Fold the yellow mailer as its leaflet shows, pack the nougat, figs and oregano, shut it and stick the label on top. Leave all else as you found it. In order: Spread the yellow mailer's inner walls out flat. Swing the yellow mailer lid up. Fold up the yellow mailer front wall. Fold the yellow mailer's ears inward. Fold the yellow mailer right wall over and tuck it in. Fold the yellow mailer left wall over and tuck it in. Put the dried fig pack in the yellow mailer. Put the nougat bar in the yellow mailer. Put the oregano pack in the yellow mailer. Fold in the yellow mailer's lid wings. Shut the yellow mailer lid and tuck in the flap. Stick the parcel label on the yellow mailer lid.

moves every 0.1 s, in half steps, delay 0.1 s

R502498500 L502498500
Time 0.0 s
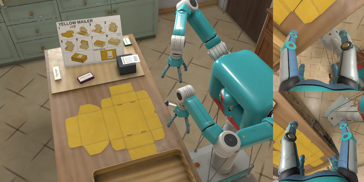C547 R547778542500600500538500407126t500427623i572500623m500572623r428500623e567715612 L552801476500600501463500593126t500573623i573500623m500427623r427500623e591763417

B497500500
B490500500
B480500500
L506494504 B471500500
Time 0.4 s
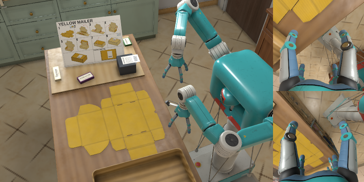C547 R551778543500600500538500407126t500427623i572500623m500572623r428500623e571715614 L556802478501600501463500593126t500573623i573500623m500427623r427500623e595764418

B462500500
R502496502 B454500500
B447500501
B441500501
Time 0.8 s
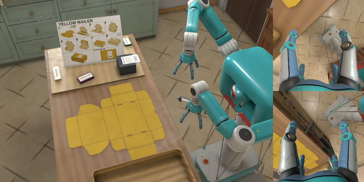C547 R567778550500600500538500407126t500427623i572500623m500572623r428500623e584715619 L572801484500600501463500593126t500573623i573500623m500427623r427500623e608763423

B437500501
B434500501
B434500501
B434500501
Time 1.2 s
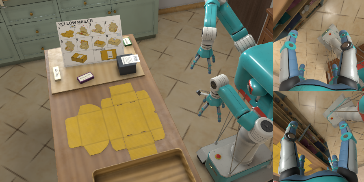C547 R597778562500600500538500407126t500427623i572500623m500572623r428500623e616715632 L602801496500600501463500593126t500573623i573500623m500427623r427500623e640763437

B436500501
B440500501
B446500501
B452500501
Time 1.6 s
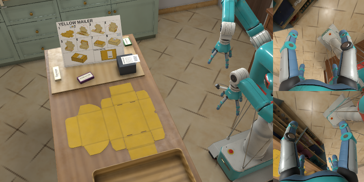C547 R621777572500600500538500407126t500427623i572500623m500572623r428500623e641715642 L627801506500600500463500593126t500573623i573500623m500427623r427500623e665763446

B460500501
B470500501
B480500501
B489500501
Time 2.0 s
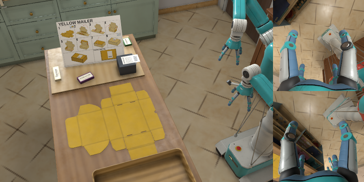C547 R634777576500600500538500408126t500427623i572500623m500572623r428500623e652715646 L639801511500600500463500593126t500573623i573500623m500427623r427500623e676763451

B498500498
B505500489
B510499475
L500498502 B515499460
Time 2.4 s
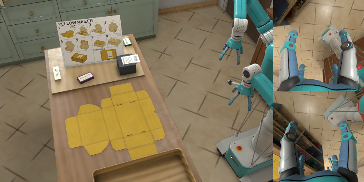C547 R634778579500600500535500406126t500427623i572500623m500572623r428500623e655715649 L637801513500600501466499594126t500573623i573500623m500427623r427500623e674763453

R502498504 B519497452
B522496445
B526494441
B529492441
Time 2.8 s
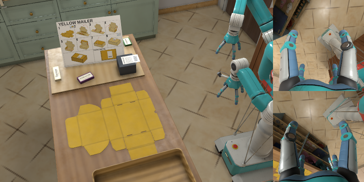C547 R633778592500600500519500402126t500427623i572500623m500572623r428500623e663715655 L625801527500600501482500598126t500573623i573500623m500427623r427500623e655763459

L498498502 B529490446
R500498500 B530488445
B531486447
R500498502 B530484449
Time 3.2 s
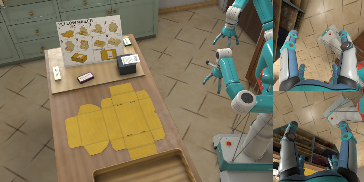C547 R632778611500600500493500400126t500427623i572500623m500572623r428500623e681715665 L608801550500600500508500600126t500573623i573500623m500427623r427500623e616763480

B528482453
B526480461
B524478470
B522476477
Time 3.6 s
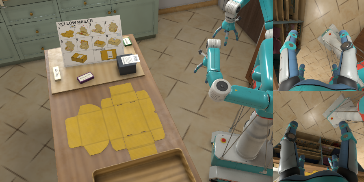C547 R635778624500600500475500403126t500427623i572500623m500572623r428500623e693715669 L600801569500600500526500596126t500573623i573500623m500427623r427500623e594763499

B518475487
B513474499
R502496498 L504496496 B507473512
B507472522
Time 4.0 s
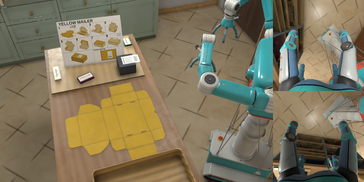C547 R634778628500600500470500405126t500427623i572500623m500572623r428500623e694715670 L596801575501600500531500595126t500573623i573500623m500427623r427500623e587763504

B513474521
B522474541
R494500500 B530476563
L496500496 B538478579
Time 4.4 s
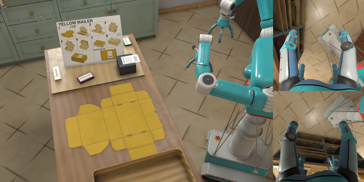C547 R623778628500600500474500404126t500427623i572500623m500572623r428500623e681715672 L587801574500600500527500596126t500573623i573500623m500427623r427500623e581763503

L500498496 B544480590
R498500500 B548484597
L498498498 B551487602
B553490602
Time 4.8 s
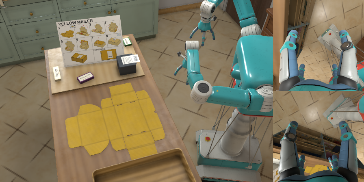C547 R589778619500600500493500400126t500427623i572500623m500572623r428500623e637715673 L565801558500600500507500600126t500573623i573500623m500427623r427500623e573763487

B554493601
B552497597
R500498498 B548499592
B543502576
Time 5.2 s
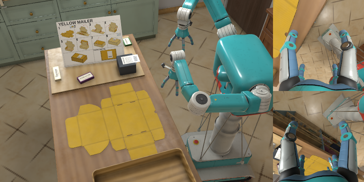C547 R554778600500600500517500401126t500427623i572500623m500572623r428500623e589715664 L545801535500600500484500599126t500573623i573500623m500427623r427500623e570763469

B535504557
B526506536
R506496504 B517508514
L504496506
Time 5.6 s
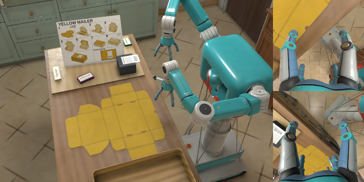C547 R537778586500600500530500405126t500427623i572500623m500572623r428500623e563715654 L537802520501600501470499596126t500573623i573500623m500427623r427500623e571763458

hold
hold
hold
L500498498
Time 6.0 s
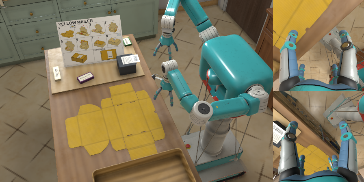C547 R538778587500600500529500404126t500427623i572500623m500572623r428500623e564715655 L537801522500600501472500596126t500573623i573500623m500427623r427500623e569763459

hold
hold
hold
hold
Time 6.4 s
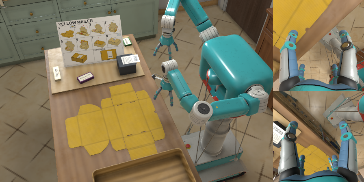C547 R538778587500600500529500404126t500427623i572500623m500572623r428500623e564715655 L537801522500600501472500596126t500573623i573500623m500427623r427500623e569763459

R502500500e494508502 L502500500 B500500500
R502512500e477540510 L502512500e500506498
R500528502e461576517 L500530500e498518496
R498540502e457592517 L500540502e498528496
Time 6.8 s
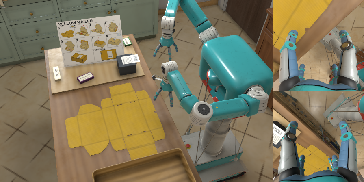C547 R538781587500600500529500404126t500427623i572500623m500572623r428500623e559724657 L537805522500600500472500596126t500573623i573500623m500427623r427500623e569765458

R500542502e459592511 L500540500e498532496
R502532500e464586506 L502532500e498528496
R502518502500500502500e468576502 L504518502e498518498
R502502502e478546501 L502502502
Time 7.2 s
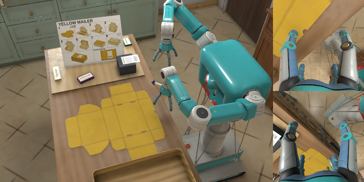C547 R538789587500600500529500404126t500427623i572500623m500572623r428500623e551743659 L537813522500600500472500596126t500573623i573500623m500427623r427500623e569771457

L502494500
hold
hold
hold
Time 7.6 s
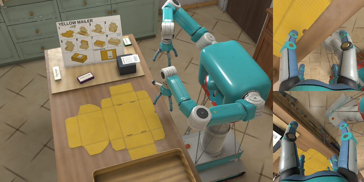C547 R538789587500600500529500404126t500427623i572500623m500572623r428500623e550744659 L537812522500600500472500596126t500573623i573500623m500427623r427500623e569771457

R469498484494464504500t500508500i492500500m500492500r508500500 L480488475504500506500t500492500i491500500m500509500r509500500
R438496466487428509500t500512500i488500500m500488500r512500500 L461476449509500513500t500488500i488500500m500512500r512500500
R427496457487416511500t500511500i489500500m500489500r511500500 L450474437511500515500t500489500i489500500m500511500r511500500
R427496459487416515500t500509499i490500499m500490499r510500499 L450476441511500515500t500491499i490500499m500510499r510500499
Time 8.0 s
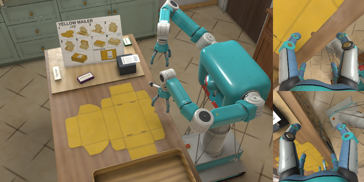C547 R527789581496600491567496425110t500438624i561500624m500561624r439500624e545748656 L529809513493600506472492596110t500562623i562500623m500438624r438500624e572771450

R427494461487414519500t500506500i490500500m500490500r510500500 L452474441511500515500t500494500i489500500m500511500r511500500
R427494461487416521500t500505500i490500500m500490500r510500500 L454472441511500515500t500495500i490500500m500510500r510500500
R427496459489416523500t500505500i495500500m500495500r505500500 L452474441511500515500t500495500i495500500m500505500r505500500
R427498461492416527500t500506500i496500500m500496500r504500500e478516473 L452474439511500515500t500494500i497500500m500503500r503500500
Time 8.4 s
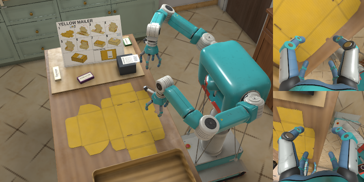C547 R510788571492597478598504481092t500446623i551500623m500551623r449500623e539753650 L518803500481597515474481595092t500554623i551500623m500449623r449500623e576771442

R427496461492418531500i488500499m500488499r512500499e478518471 L452474439511500515500t500500501i493500500m500507500r507500500
R427494461492418533500t500499500i499500500m500499500r501500500e476524470 L452474441511500517500t500488500i475500497m500525497r525500497
R427496461492418535500t500501500i497500500m500497500r503500500 L452474443511500515500t500497500i501500500m500499500r499500500
R427496459495420538500t500502500i505500500m500505500r495500500 L452474441511500515500i507500500m500493500r493500500
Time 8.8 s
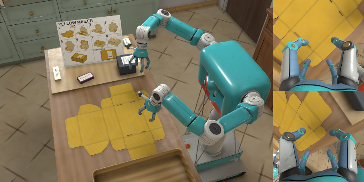C547 R495788563487593467591524533084t500448623i546500623m500546623r454500623e535756645 L508799489471593522476471593071t500547624i538500623m500462623r462500623e579772437

R429496459497422540500i503500500m500503500r497500500 L454474441511500515500
R429494461497424542500t500501500 L454474441511500515500
R427496461497426546500 L452474441511500515500i502500500m500498500r498500500
R427496459497426548500 L452474443511500517500
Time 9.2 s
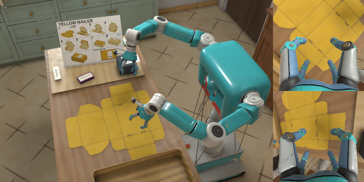C547 R477787552482586453539550577085t500451623i549500623m500549623r451500623e529763633 L495793474460586531481459589084t500549624i549500623m500451623r451500623e581772435

R427496459499428550500 L452474443511500517500
R429496461499432552500 L454478443511500515500
R438512468501444546500 L459494453509500511500
R450530475502458534500 L464516464507500510500
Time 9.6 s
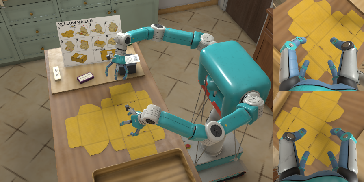C547 R461788543478579442479554581085t500451623i549500623m500549623r451500623e526768620 L484789462451578538486450585085t500549624i549500623m500451623r451500623e578772437

R465552484501478520500 L473546480
R477568491 L481568489
R482574497 L484576495
R486570497 L484572497
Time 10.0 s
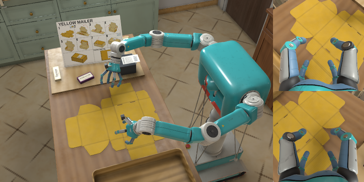C547 R454803541477577440466551579085t500451623i549500623m500549623r451500623e525776615 L479803458449577539487448585085t500549624i549500623m500451623r451500623e576779440

R492542497 L492542497
R498512500 L498510500
hold
hold
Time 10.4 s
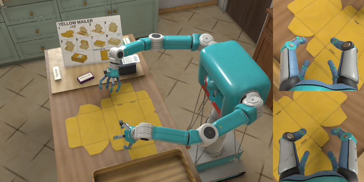C547 R453809540477577440466551579085t500451623i549500623m500549623r451500623e524779614 L477809458449577539487448585085t500549624i549500623m500451623r451500623e576782441

L502498500
hold
R504494500
R504492500
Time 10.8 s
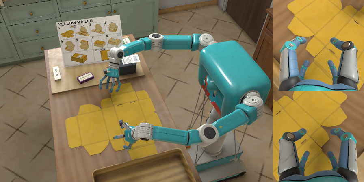C547 R453809540477577440466551579085t500451623i549500623m500549623r451500623e524779614 L477809458449577539487448585085t500549624i549500623m500451623r451500623e576782441

hold
hold
hold
R504526498500498500500 L504528500
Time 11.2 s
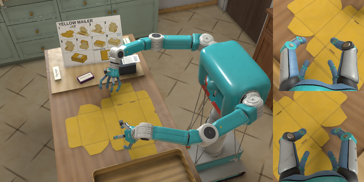C547 R453808540477577440466551579085t500451623i549500623m500549623r451500623e524778614 L477809458449577539487448585085t500549624i549500623m500451623r451500623e576782441

R506554496 L508558499
R506558496 L508562497
R506544498498500500500 L506546500
R506532502 L504530502
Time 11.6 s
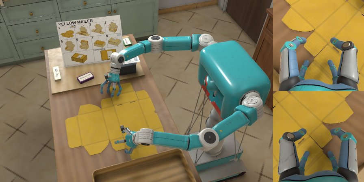C547 R454820539477577440466552579085t500451623i549500623m500549623r451500623e524785615 L478821458449577539487448585085t500549624i549500623m500451623r451500623e578789438

R504522502 L504522502
L502512502
hold
R500500500 Lm500496501
Lm500495501
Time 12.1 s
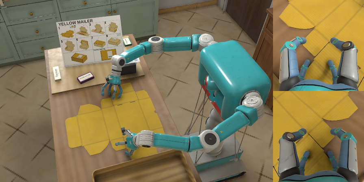C547 R455823540477576440466552579084t500451623i549500623m500548623r451500623e525787616 L478823457448577538488449585081t500549624i549500623m500454623r451500623e578790438

R504500502m500502500 L504508504
R516500505 L519504509m500494501
R535500512502500498500 L537498516502500496500m500493501
R553500517504498496500m500503500 L553498519500500494500
R563500520504498494500m500504500 L561500520499502492500m500493500
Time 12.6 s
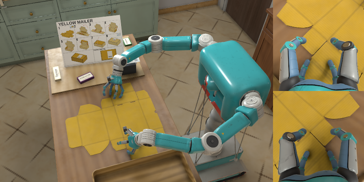C547 R459823541478577441466551579083t500451623i549500623m500547623r451500623e525787624 L483823460449577538487449585083t500549624i549500623m500452624r451500623e583791431

R566500524504498494500 L566502522501502492500m500494500
R566500524505500492500 L566502524501500492500
R566500522505500492500m500505500 L566502524499500490500
R566500522504498494500 L566502522499502490500
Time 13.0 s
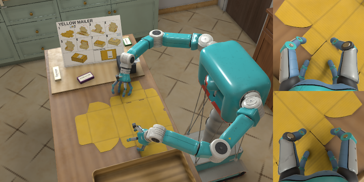C547 R473823546482580443467549581084t500451623i549500623m500548623r451500623e527785636 L497823464454580538485451586085t500549624i549500623m500451624r451500623e591791423

R566500522503498492500 L566502524501502490500
R566502522505498492500 L566502524501502490500
R566502522505498492500m500505501e514484537 L566504524501502490500m500495499
R566502522505500492500 L566504524499500490500
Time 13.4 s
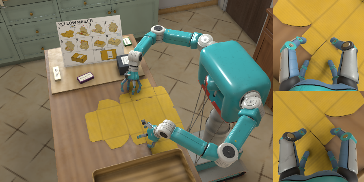C547 R486823550485583445468548582084t500451623i549500623m500548623r451500623e530783643 L509823469459583538484452586085t500549624i549500623m500450624r451500623e597791419

R568502522503500492500m500506501 L566502524499500490500
R563502520503498492500m500506500 L562502522501502492500m500496500
R539502511m500507500 L539502513
R514502503 L516502505m500497500
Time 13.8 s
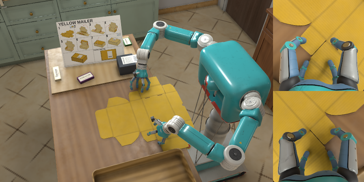C547 R501823555490585449469546583084t500451623i549500623m500548623r451500623e533780651 L524823474464585538482454587086t500549624i549500623m500449623r451500623e603790414

Lm500497500
Rm500507500 Lm500498500
R500498500498502498500 L502498502500502498500t500497500i496500500m500503501r504500500
R484472499493510492500 L501480512492510501500t500496500i495500500m500505501r505500500
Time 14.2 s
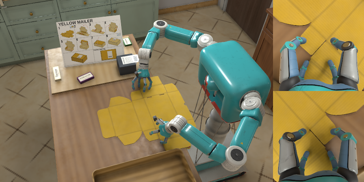C547 R501823555490585449469546583085t500451623i549500623m500548623r451500623e533780651 L525823474464585538482454587086t500549624i549500623m500450623r451500623e603789414

R462448497485520485500 L500460528484524503500i495500500
R437454494470536474500m500499500 L507470550472544504500t500496500i496500500m500505500r504500500
R421476493461550462500m500496500 L518494567462560505500t500500499i499500500m500501500r501500500
R416490496457554455500m500495500 L523506575460570505500t500493499i489500499m500510499r511500499
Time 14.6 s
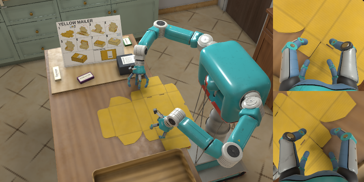C547 R491815554492578438495562578090t500451623i549500623m500553623r451500623e532782649 L526819482471590532506469595076t500544623i544500623m500455623r456500623e594785420

R415492494457550451500 L523506575464572502500t500499500i499500500m500503500r501500500
R415492494456546447500 L525504575466572498500t500493500i491500499m500509499r509500499
R417494493458542447500 L523506575468572496500t500502500i504500500m500498500r496500500
R432512497465532454500 L523506577470574494500
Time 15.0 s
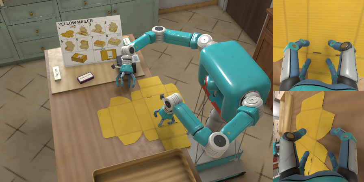C547 R474814552492560420542574552086t500451623i549500623m500550623r451500623e531789645 L531821496483597519552492585067t500541623i539500623m500460623r461500623e584782430

R452528497474522464500 L525506575473574492500
R476522498485512481500 L525508573477574487500
L522512567479568487500
R500496500 L515524541487540493500
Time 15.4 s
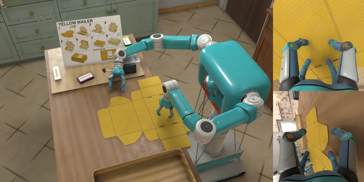C547 R462818551492545411570566528086t500451623i549500623m500550623r451500623e529797637 L536823512496600505590501544071t500542623i542500623m500458623r458500623e573779446

L507532514
R502496498500500500500 L502522500499500512500
L504504500496500524500
L506498502492500529500
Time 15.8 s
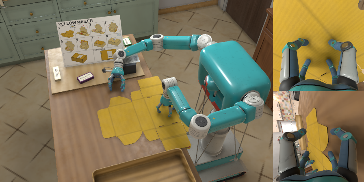C547 R462818551492545411570566527086t500451623i549500623m500550623r451500623e529797637 L538828517494600498596507527072t500543623i542500623m500458623r457500623e570780451

L506498502492500527500
L504500500495500516500t500500501i500500501
hold
L500502498500498502500
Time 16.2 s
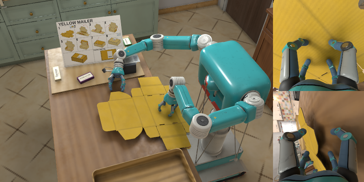C547 R462818551492545411570566527086t500451623i549500623m500550623r451500623e529797637 L538827517479598494594522526072t500543623i542500623m500458623r457500623e570778451

hold
Li501500500
hold
Re498482504
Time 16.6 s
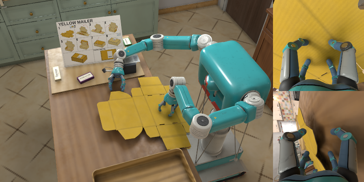C547 R462818551492545411570566527086t500451623i549500623m500550623r451500623e529797637 L539827517479598495594522526072t500543623i542500623m500458623r457500623e570778451

Re496464506
Re498464506
Re496464502
Re498462500
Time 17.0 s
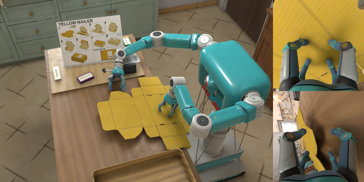C547 R462818551492545411570567527086t500451623i549500623m500550623r451500623e528789638 L539827517479598495594522526072t500543623i543500623m500458623r457500623e570778451

Re498464498
R502498502e496468496
Re498466494
R502496500500500498500e497466490
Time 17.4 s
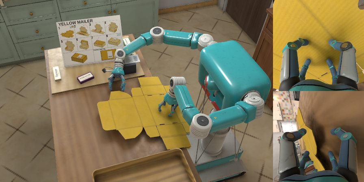C547 R462818551492545411569567527086t500451623i549500623m500550623r451500623e528781637 L538827517479598495594522526072t500543623i543500623m500458623r457500623e570778451

Re497468488
Re499468488
Re499468486
Re499470486 Lt500499500
